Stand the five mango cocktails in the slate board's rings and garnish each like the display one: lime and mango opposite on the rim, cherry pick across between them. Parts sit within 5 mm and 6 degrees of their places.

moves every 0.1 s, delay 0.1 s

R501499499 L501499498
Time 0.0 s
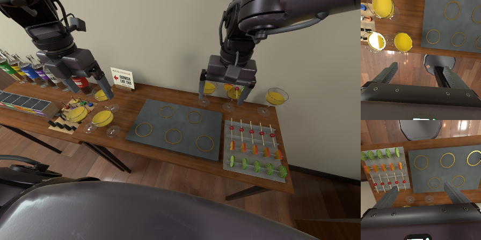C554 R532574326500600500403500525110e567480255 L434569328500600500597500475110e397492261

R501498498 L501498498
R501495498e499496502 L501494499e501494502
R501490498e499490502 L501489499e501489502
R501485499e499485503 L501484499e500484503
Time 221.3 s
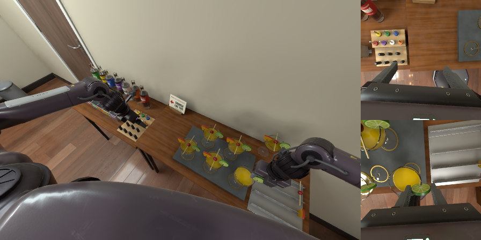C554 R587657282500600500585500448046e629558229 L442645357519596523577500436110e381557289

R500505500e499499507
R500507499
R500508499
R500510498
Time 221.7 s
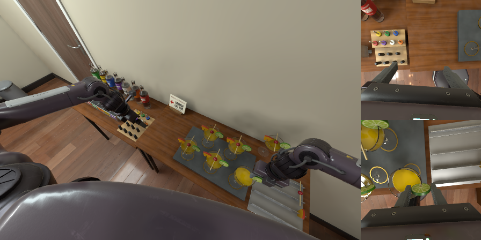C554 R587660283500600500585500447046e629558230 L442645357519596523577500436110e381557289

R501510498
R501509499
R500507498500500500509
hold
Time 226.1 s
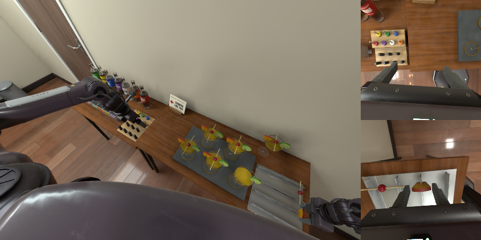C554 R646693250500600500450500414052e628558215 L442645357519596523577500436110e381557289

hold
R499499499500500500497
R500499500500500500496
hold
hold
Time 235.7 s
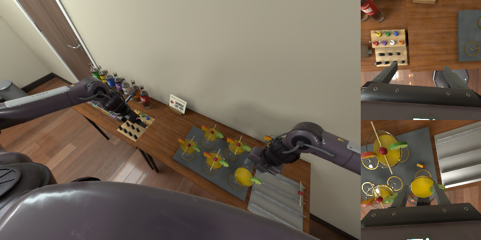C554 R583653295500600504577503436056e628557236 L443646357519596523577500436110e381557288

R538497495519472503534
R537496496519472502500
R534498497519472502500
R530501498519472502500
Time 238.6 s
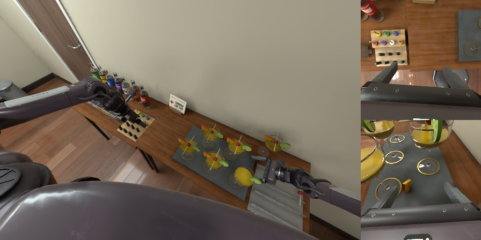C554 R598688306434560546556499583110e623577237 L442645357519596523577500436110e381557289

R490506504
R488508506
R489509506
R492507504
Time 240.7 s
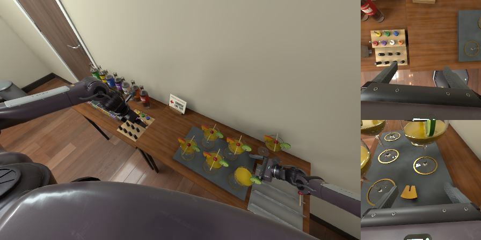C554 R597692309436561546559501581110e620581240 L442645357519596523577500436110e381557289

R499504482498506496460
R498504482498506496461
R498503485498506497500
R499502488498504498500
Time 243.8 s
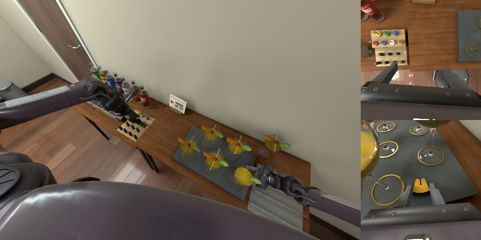C554 R594697303445567550568500573040e622580235 L442645357519596523577500436110e381557289

hold
hold
hold
hold
R500500499500500500496
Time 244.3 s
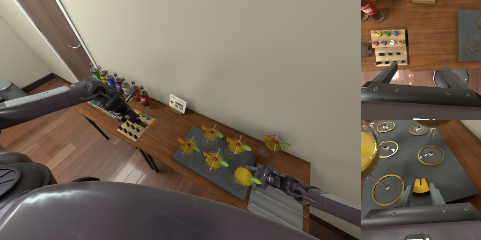C554 R593697303446567550568501573041e622579235 L442645357519596523577500436110e381557289

R499500499500500500509
R499500499500500500497
R499500499500500500496
R499500499500500500509
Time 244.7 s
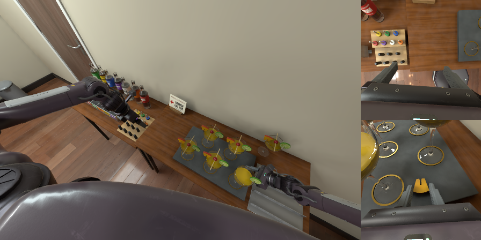C554 R593697303446567550568500573039e622579235 L442645357519596523577500436110e381557289

R500499499
R501497499500500500509
R503495497
R506492495500500500497
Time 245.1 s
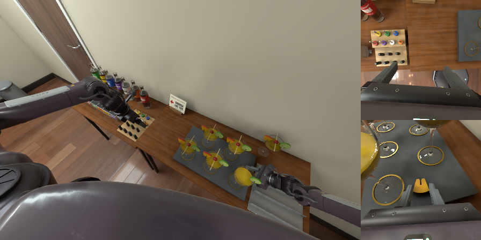C554 R594697302446567550568500573039e622579234 L442645357519596523577500436110e381557289

R509489493500500500509
R512488492
R510490493
R505494496
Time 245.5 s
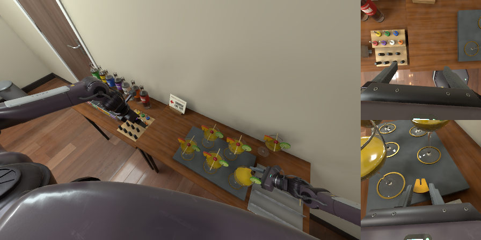C554 R598693300446568550568500573039e624575232 L442645357519596523577500436110e381557289

hold
hold
hold
hold
R506497495
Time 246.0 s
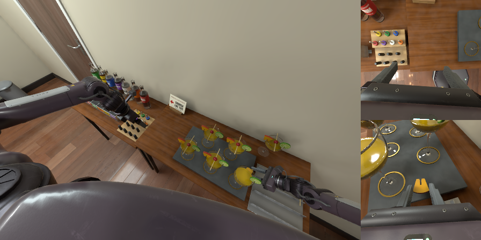C554 R599692299446568550568500573039e625574230 L442645357519596523577500436110e381557289

R513495490
R520493484
R523492479500499500500
R522492473500496500500
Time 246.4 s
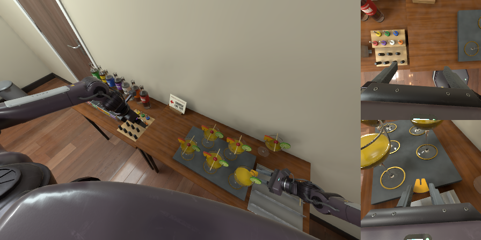C554 R605690294446568550568500573039e626572228 L442645357519596523577500436110e381557289

R518494469500493500500
R515497467501492500500
R512498466501492500500
R510499465500492500500
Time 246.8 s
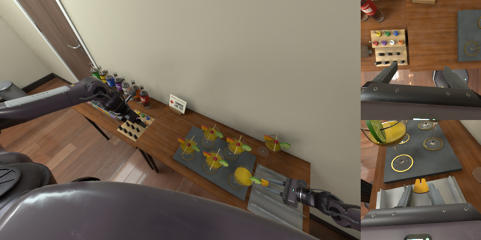C554 R613688281441567545560500580039e627569224 L442645357519596523577500436110e381557289

R509499467500492500500
R507502473500493500500
R505506482500495500500
R502510490
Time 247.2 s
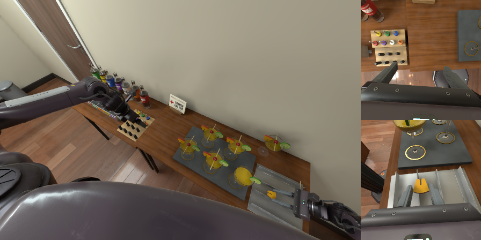C554 R617688268437567538551500586039e627568222 L442645357519596523577500436110e381557289

R500511496
R499509498
R499506499
R500505499
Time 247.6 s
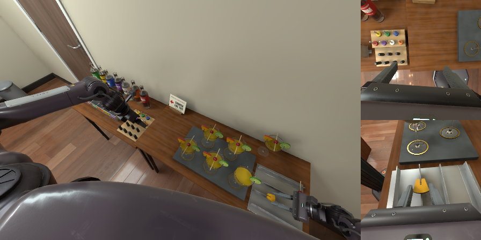C554 R617692267436567537550500586039e625572223 L442645357519596523577500436110e381557289

R499505499
R499505500
R499505500
R499504500
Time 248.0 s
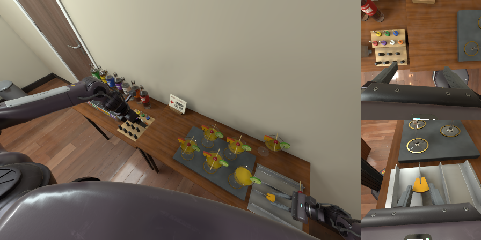C554 R617694267436567537550500586040e625575224 L442645357519596523577500436110e381557289

R499501499500500499509
R499496499
R500490500
R500483500500500500497
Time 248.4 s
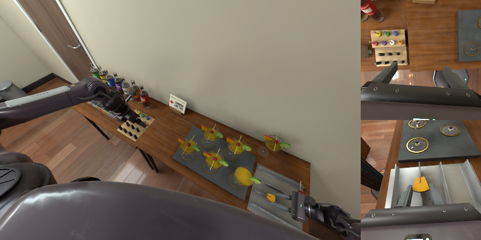C554 R617694266437568537550500586039e625574223 L442645357519596523577500436110e381557289

R499480499500500500509
R499486498
R499495499
hold
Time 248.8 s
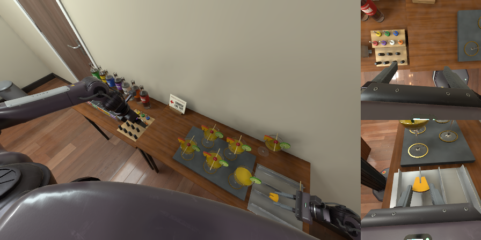C554 R617688266437568537550499586040e627567221 L442645357519596523577500436110e381557289

hold
hold
hold
R499498498496507499500
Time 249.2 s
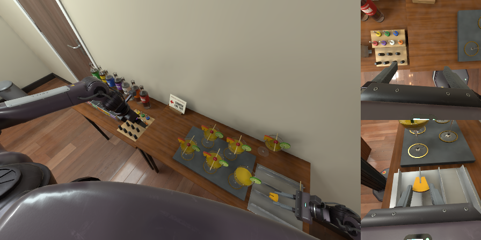C554 R617688267437568537550500586039e627567221 L442645357519596523577500436110e381557289

R500496497491514498500
R500495497488520497500
R499495496486525496500
R500496495484526495500
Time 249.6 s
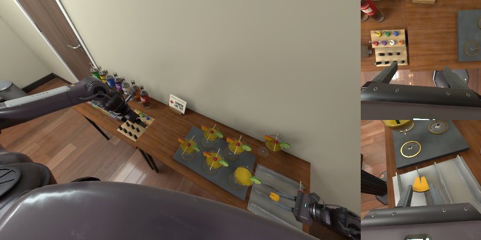C554 R617687266448575541569509571039e628562217 L442645357519596523577500436110e381557289

R500497495484525495500
R500498495486524496500
R500499495487522496500
R500500495487521496500
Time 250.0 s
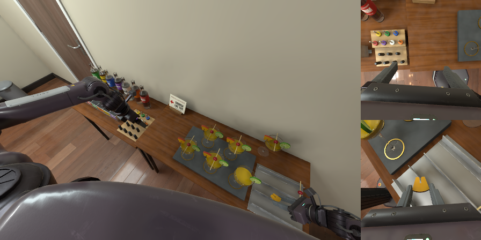C554 R617686264466586539590516541039e628555210 L442645357519596523577500436110e381557289

R500500495487521497500
R500500494488521497500
R500501494488520496500
R499501494488520496500
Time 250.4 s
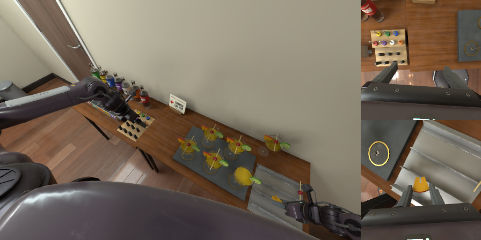C554 R617686262484595528599516503039e628552208 L442645357519596523577500436110e381557289

R499501495488519497500
R499501495489518497500
R500501495489518497500
R499502494489517497500
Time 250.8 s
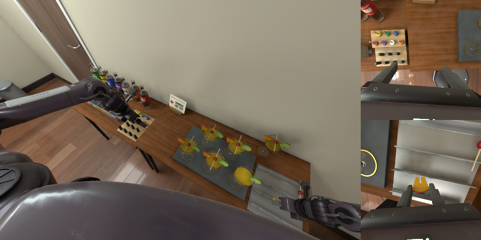C554 R617687260493599516597510476039e628554210 L442645357519596523577500436110e381557289

R499503495490516497500
R499506496493512498500
R498511496495508499500e501508516
R498515496
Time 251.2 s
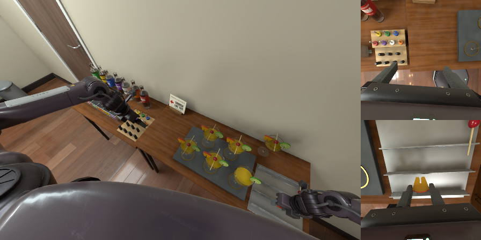C554 R617689258499600501588501452039e629557214 L442645357519596523577500436110e381557289

R500514499500501499500
R501509500
R502503503
R502498505
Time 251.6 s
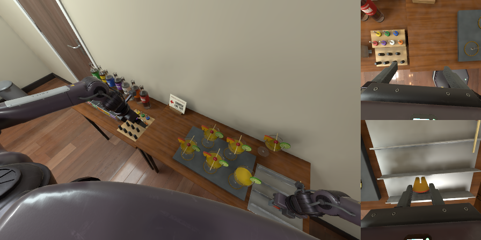C554 R617694258500600500587500450039e628560219 L442645357519596523577500436110e381557289

R502495505
R503494505
R503495506
R503496506
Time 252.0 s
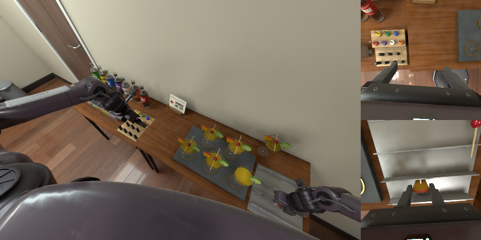C554 R619693260500600500587500450039e629560220 L442645357519596523577500436110e381557289

R503497505
R503498505
R503498505
hold
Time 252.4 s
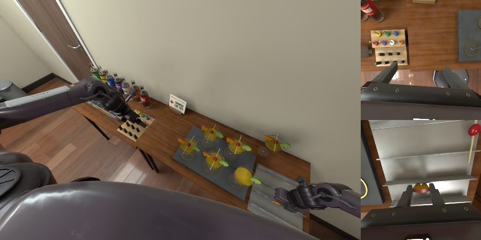C554 R620692263500600500587500450039e629560220 L442645357519596523577500436110e381557289

hold
R498499497
R498498495
R498494496
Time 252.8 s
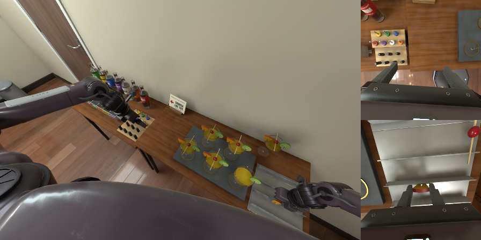C554 R620691263500600500587500450039e629560220 L442645357519596523577500436110e381557289

R499488498
R500481499
R500478499
R500485499
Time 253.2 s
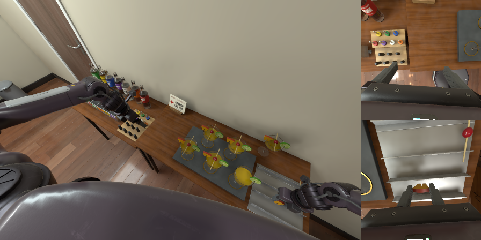C554 R620687262500600500587500450039e629557217 L442645357519596523577500436110e381557289

hold
hold
hold
hold
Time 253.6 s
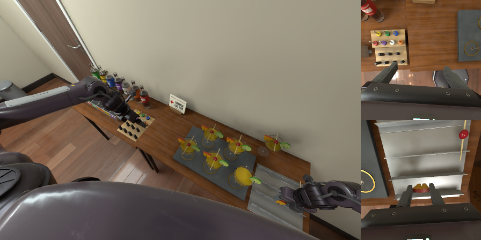C554 R620683263500600500587500450039e629555215 L442645357519596523577500436110e381557289

R497493504
R494485509501501501500
R492476517502501501500
R490469522503501500500
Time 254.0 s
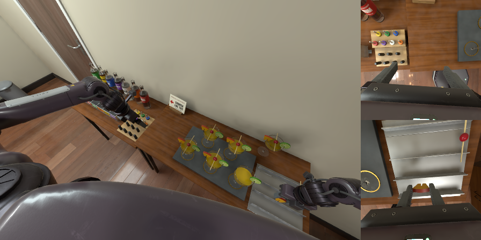C554 R618679265499600501586501450039e629555214 L442645357519596523577500436110e381557289

R488465526503501500500
R486464527503501501500
R483466528503502501500
R480469529503502501500
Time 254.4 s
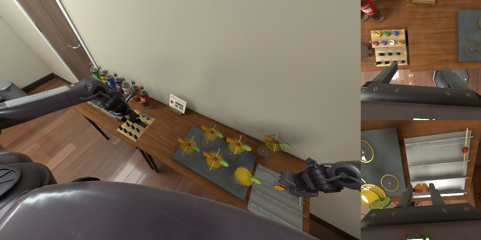C554 R613664277499600506585504448039e629552213 L442645357519596523577500436110e381557289

R474475529
R468482528501500500500
R463490527501500500500e500507536
R461496526
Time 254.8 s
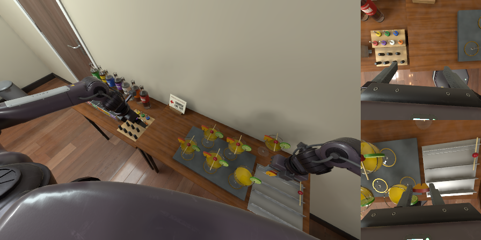C554 R601654291499600509585506447039e629554221 L442645357519596523577500436110e381557289

R460498524
R460499521
R460501512
R463502502
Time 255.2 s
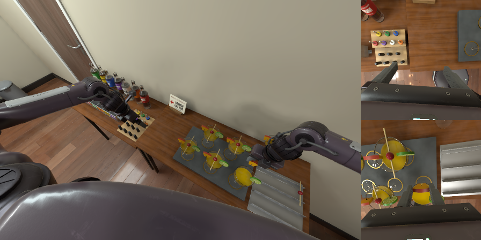C554 R584654301498600509585506447039e628558237 L442646357519596523577500436110e381557289

R468503490
R474503483
R481503482
R488502486
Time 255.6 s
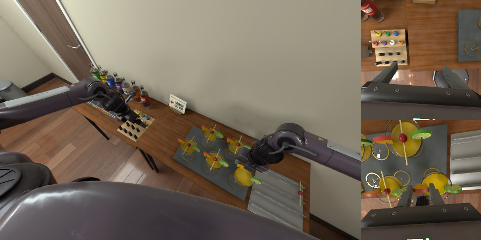C554 R571655297498600509585506447039e626562245 L442645357519596523577500436110e381557288

R494501493
hold
R501500499
hold
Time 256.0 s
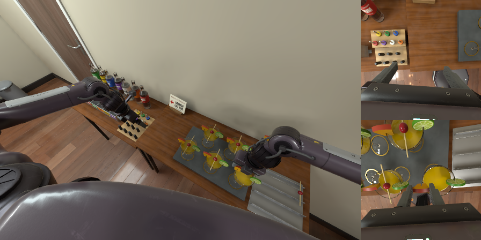C554 R568656295498600509585506447039e625563246 L442646357519596523577500436110e381557289

hold
hold
R501500498
R501500498
hold
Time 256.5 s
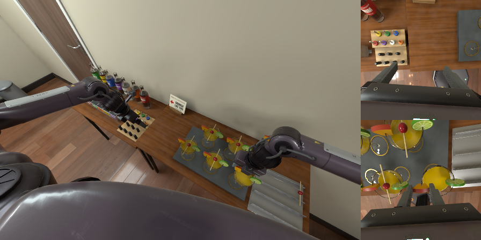C554 R568656295498600509585506447039e625563245 L442645357519596523577500436110e381557289

hold
R499502499501500499500
R499504499
R499506499501500500500
R500506499501500500510
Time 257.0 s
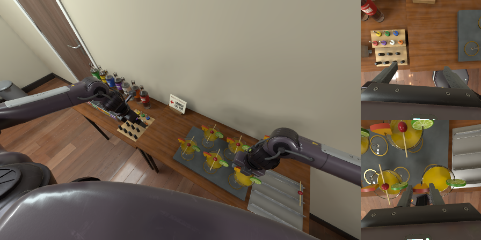C554 R568657295499600510585506447039e625564246 L442645357519596523577500436110e381557289

R501504499501500500503e499498503
Re499498503
R500503499
R500508498
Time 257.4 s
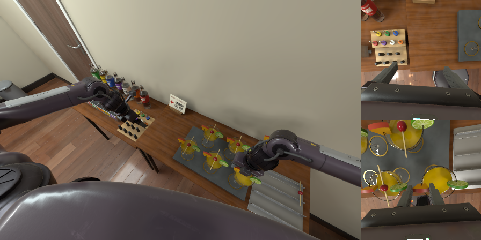C554 R568659295499599511585506447040e625563246 L442645357519596523577500436110e381557289

R500508499
R501506499500500500508
R501503499
hold
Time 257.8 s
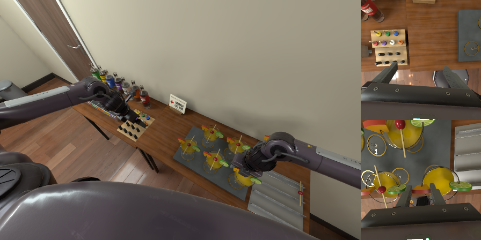C554 R568662295499599511585506447042e625565246 L443645357519596523577500436110e381557289

hold
R500498499
R500487499
R501476498500501500497
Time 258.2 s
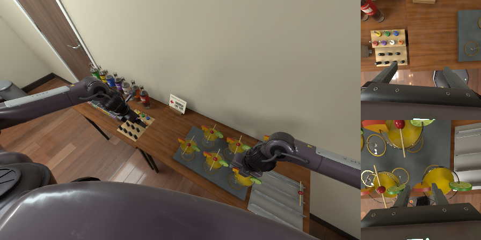C554 R568661295499599511585506447050e624565246 L442645357519596523577500436110e381557289

R508475496500507500500
R518481494500515501500
R527489491500524502500
R534496489499530502497
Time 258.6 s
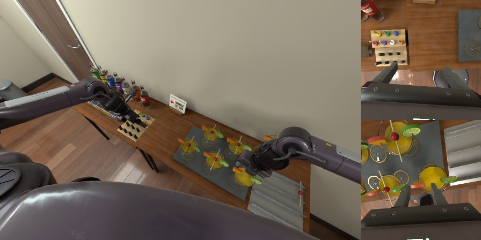C554 R574652293500599511575507434047e627561241 L443645357519596523577500436110e381557288

R536499488499532502500
R536498489500533501497
R537498488500533501500
R538499488500533502497
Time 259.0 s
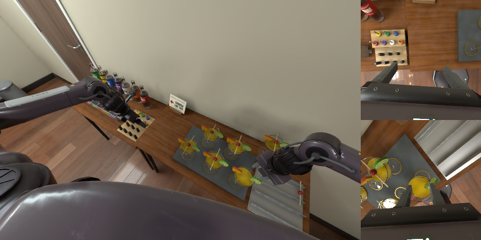C554 R589651288502600510535508407041e629557228 L442645357519596523577500436110e381557289

R541504487500532502500
R541509487500531502497
R535512489500532501500
R528514491500533501497
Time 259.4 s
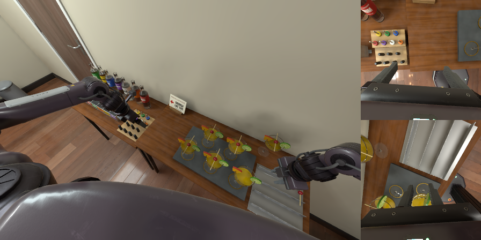C554 R604653284503600508492508401035e629553216 L442645357519596523577500436110e381557289

R527516491500533502500
R528517490500533502497
R529518490500533502500
R529520490500533502497
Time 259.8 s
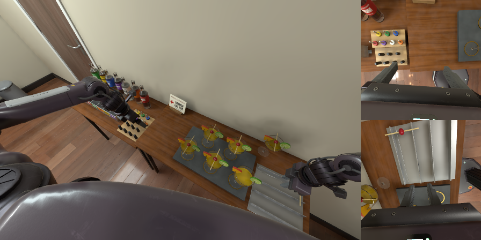C554 R617660280504600506445507417029e629552213 L442645357519596523577500436110e381557289

R530521490500533502500
R530520490500532501497
R530520490500533501500
R529520490500533502500
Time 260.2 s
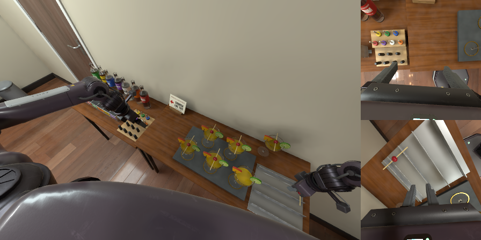C554 R632670275504600503409505460023e629554214 L442645357519596523577500436110e381557289

R529520490500533502500e501505512
R529520490500533502500e500507513
R531519492500533501500
R528520489499532501500
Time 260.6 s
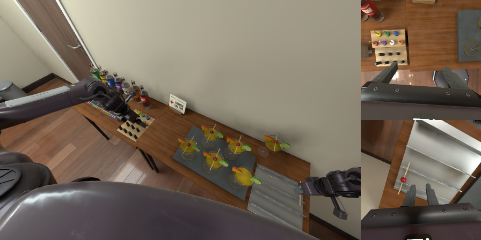C554 R645680271502600501400502510023e629557218 L442645357519596523577500436110e381557289

R524516492500527501500
R519513493500522501500
R512508495500515501500
R506504498500508500500
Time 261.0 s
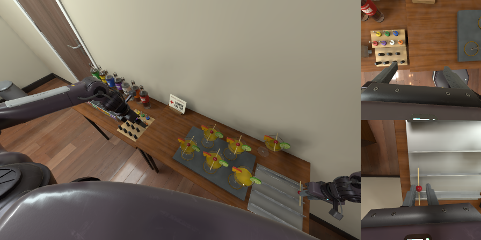C554 R654686268500600500410500544023e628562223 L442645357519596523577500436110e381557289

hold
hold
R499499499
hold
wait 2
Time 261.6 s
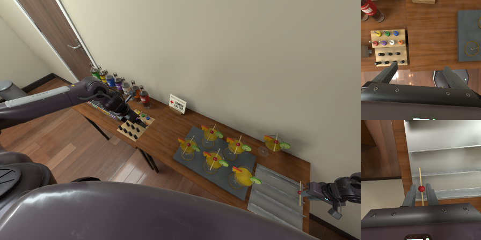C554 R656688267500600500413500550023e628563224 L442645357519596523577500436110e381557289

R499499500
R498498500
hold
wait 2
R499504499500500500496
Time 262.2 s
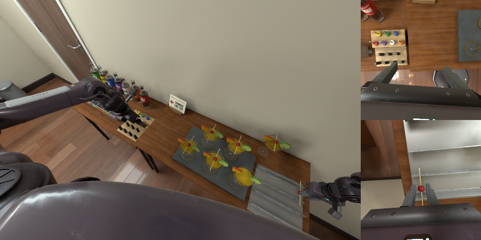C554 R656688267500600500413500550023e628563224 L442645357519596523577500436110e381557289

R500510498
R500515498
R500518498
R499517499
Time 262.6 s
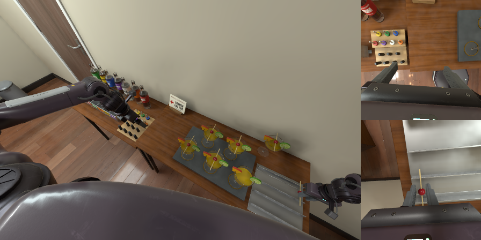C554 R656693267500600500413500550019e627566226 L442645357519596523577500436110e381557289

R499513499500501500496
R499506499
R499501499501500500496
hold
